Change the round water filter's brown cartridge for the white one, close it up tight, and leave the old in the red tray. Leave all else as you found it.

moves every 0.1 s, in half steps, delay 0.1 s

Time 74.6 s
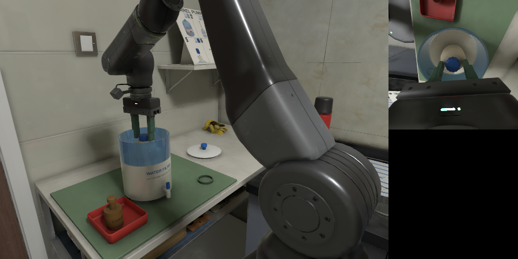C517 R461558428500600500405500530048e502448362

R501498498500454500500
R501498498502480501500
hold
R501498498500500500500
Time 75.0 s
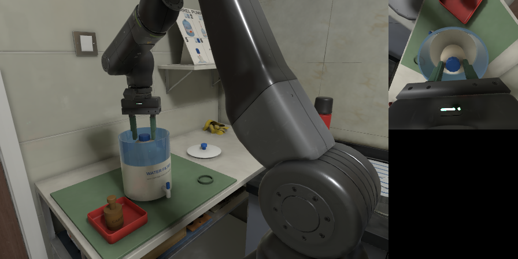C517 R461558428500600500400500502048e503448362

R501500498500500500460
R501500498500500500460
R501498498500500500460
R501498498500500500462
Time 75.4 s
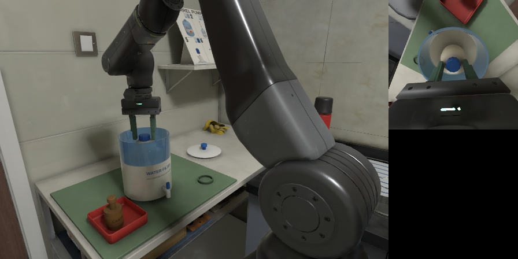C517 R461558428500600500400500502038e503448362

hold
hold
R501498498500524500500
R501498498500566500500
R501498498500594500500
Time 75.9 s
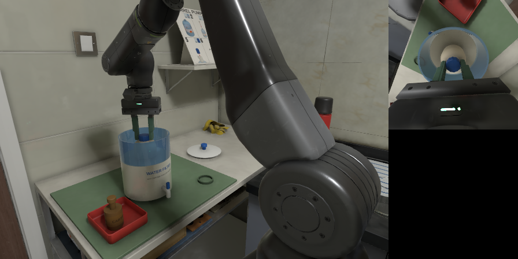C517 R461558428500600500400500509035e503448362

R501498498500602500500
R501498498500604500500
R501498498500606500500
R501498498500606500500
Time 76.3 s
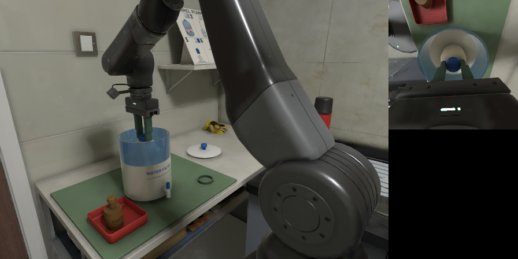C517 R461558428500600500440500580035e503448362

R501498498500604500500
R501498498500604500500
R501498498500604500500
R501498498500604500500
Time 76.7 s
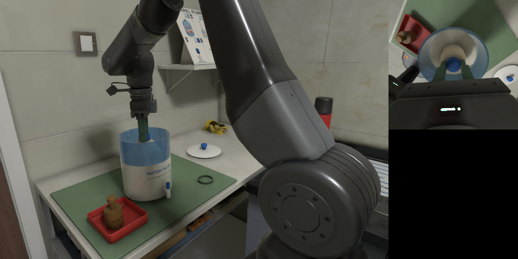C517 R461558428500600500514500599035e502448362

R501498498500604500500
R501498498500604500500
R501498498500604500500
R501498498500604500500
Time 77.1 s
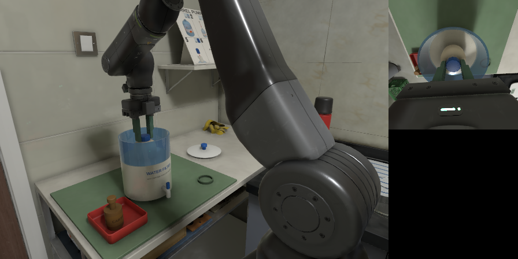C517 R461558428500600500580500560035e502448362

R501498498500604500500
R501498498500606500500
R501498498500606500500
R501498498500604500500
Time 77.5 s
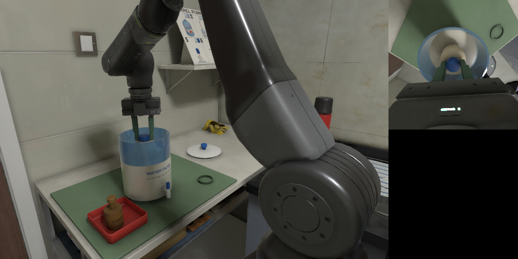C517 R461558428500600500599500486035e502448362

R501498498500604500500
R501498498500592500500
R501498498500568500500
R501498498500542500500
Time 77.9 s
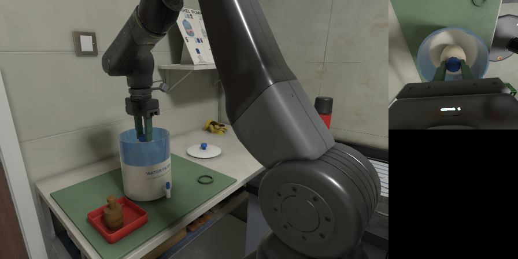C517 R461558428500600500566500425035e502448362

hold
R501498498500504500500
hold
hold
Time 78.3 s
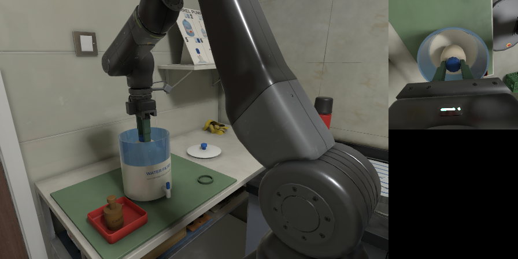C517 R461558428500600500556500417035e502448362

R501498498500500500513
hold
hold
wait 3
R501500498500476500500
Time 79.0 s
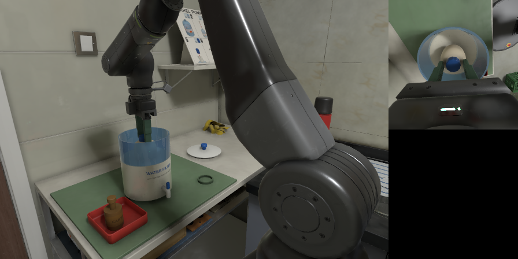C517 R461558428500600500556500417048e502448362

R501500498500436500500
R501498498500410500500
R501498498500402500500
R501498498500400500500
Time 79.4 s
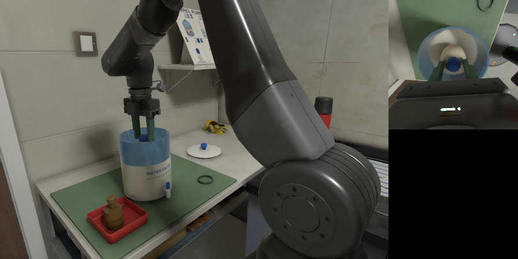C517 R461558428500600500593500462048e502448362

R503498499500398500500
R503498499500398500500
R501498498500400500500
R501500498500400500500
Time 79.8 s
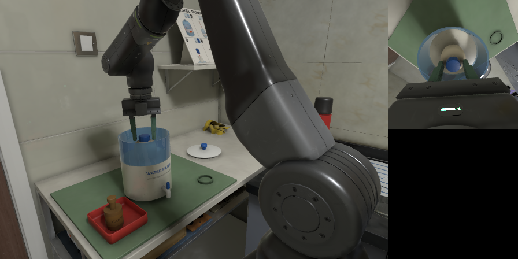C517 R461558428500600500596500527048e502448362

R501500498500398500500
R501498498500398500500
R501498498500400500500
R501498498500400500500
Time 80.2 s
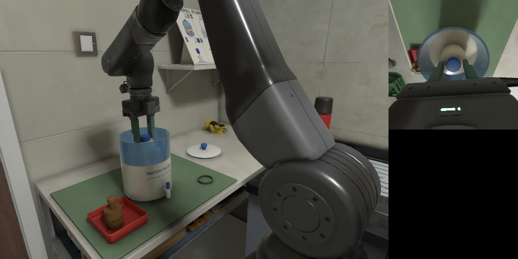C517 R461558428500600500543500590048e502448362

R503500499500400500500
R503498499500398500500
R501498498500398500500
R500498500501400503500
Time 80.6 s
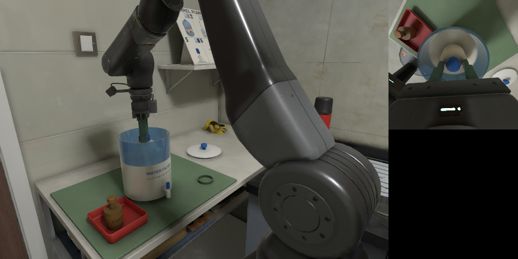C517 R461558428500600500469500595048e502448362

R501500498499400502500
R501498498500400500500
R501498498502398501500
R501498498502398501500
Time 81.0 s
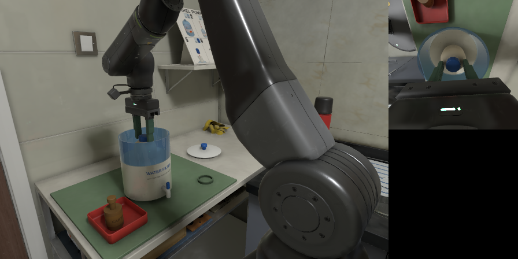C517 R461558428499600500412500547048e502448362

R503498499500400500500
R501498498500410500500
R501500498500430500500
R501498498502456501500
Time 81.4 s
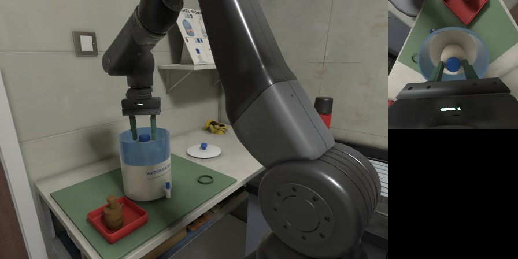C517 R461558428500600499401500484048e502448362

R501498498502482501500
R501498498500496500500
hold
R502500501500500500460
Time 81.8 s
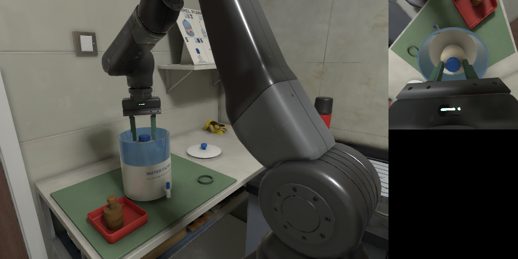C517 R461558428500600500403500476048e502448362

R503498499500500500460
R501498498500500500460
hold
hold
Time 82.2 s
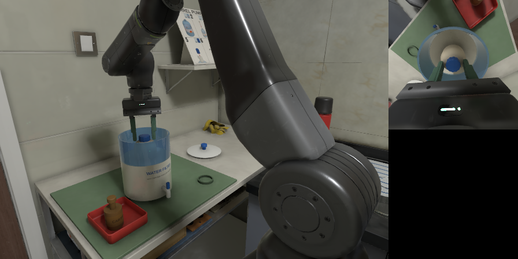C517 R461558428500600500403500476035e502448362

R501498498500500500465
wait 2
R501498498500526500500
R501500498500568500500
R501500498500598500500
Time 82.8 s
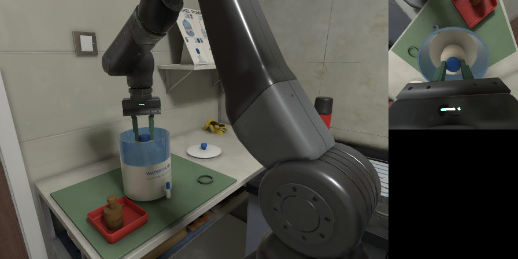C517 R461558428500600499401500483035e502448362

R501500498500606500500
R501500498500608500500
R501500498500608500500
R501500498500608500500
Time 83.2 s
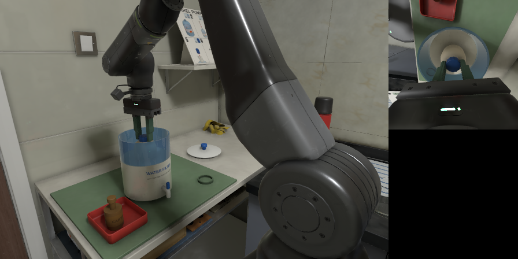C517 R461558428500600500423500564034e502448362

R501500498500608500500
R501500498500610500500
R501500498500610500500
R501500498500608500500
